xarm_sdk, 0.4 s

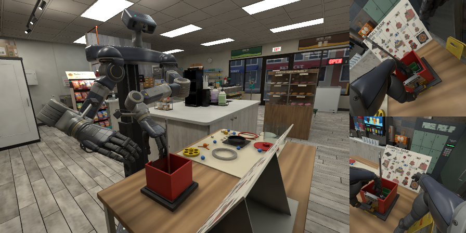R 455 -397 1091, 17 50 -85, 96 11 26, 96, tips 15 -33 110, 21 126 110, 4 127 112, -12 127 108, -30 122 87. L 435 -254 1035, 6 0 -100, -100 -5 -6, 61, tips 15 -8 124, 24 -85 125, 6 -85 125, -10 -40 66, -21 -40 59. Base. Camera 895 -628 1314, -66 72 -22, 74 67 -4
right.set_servo_cartesian([455.0, -396.7, 1091.0, 163.2, -27.2, 104.2])
right.set_gripper_position(850)
right.move_thumb(15.1, -32.7, 109.8)
right.move_index(20.9, 125.9, 110.3)
right.move_middle(3.7, 126.6, 111.6)
right.move_ring(-12.3, 126.9, 108.3)
right.move_little(-29.8, 121.7, 87.3)
left.set_servo_cartesian([435.3, -254.1, 1035.0, -176.5, 0.0, -87.2])
left.set_gripper_position(544)
left.move_thumb(14.8, -8.5, 124.2)
left.move_index(23.6, -84.7, 124.8)
left.move_middle(6.1, -85.0, 124.8)
left.move_ring(-9.9, -40.1, 65.8)
left.move_little(-21.0, -39.5, 59.3)
base.move(0.0, 0.0, 0.0)

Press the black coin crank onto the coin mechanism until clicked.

right.set_servo_cartesian([455.1, -396.3, 1091.0, 163.2, -27.2, 104.2])
right.move_thumb(14.5, -33.2, 109.2)
right.move_index(21.0, 125.9, 110.4)
right.move_middle(3.8, 126.6, 111.5)
right.move_ring(-12.2, 126.7, 108.5)
right.move_little(-29.9, 122.4, 86.8)
left.set_servo_cartesian([435.8, -253.7, 992.9, -176.2, -0.1, -86.4])
left.set_gripper_position(545)
left.move_index(23.6, -84.9, 124.8)
left.move_middle(6.1, -85.2, 124.8)
left.move_ring(-9.9, -40.0, 65.7)
left.move_little(-20.8, -39.5, 59.3)
base.move(0.0, 0.1, 0.0)
